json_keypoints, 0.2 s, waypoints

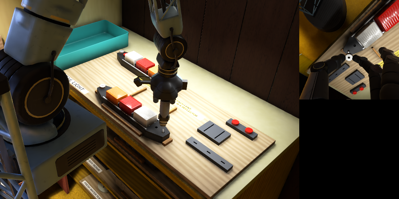R 480 -66 125, 2 2 -100, 80 60 2, 19, tips 0 -23 175, 30 95 176, 0 20 178, -30 95 176. Base. Camera -222 -559 827, 63 50 -60, 64 -76 4
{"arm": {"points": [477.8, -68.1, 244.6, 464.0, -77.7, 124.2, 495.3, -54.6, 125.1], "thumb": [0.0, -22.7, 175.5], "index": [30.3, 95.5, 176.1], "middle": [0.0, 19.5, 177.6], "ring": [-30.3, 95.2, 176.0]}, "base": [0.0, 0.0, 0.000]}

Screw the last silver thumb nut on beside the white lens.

{"arm": {"points": [478.5, -70.3, 244.7, 470.2, -76.5, 124.6, 489.4, -62.1, 124.9], "thumb": [0.0, -15.4, 173.1], "index": [30.3, 96.0, 176.0], "middle": [0.0, 9.1, 174.6], "ring": [-30.3, 95.3, 175.9]}, "base": [0.1, 0.0, 0.000]}
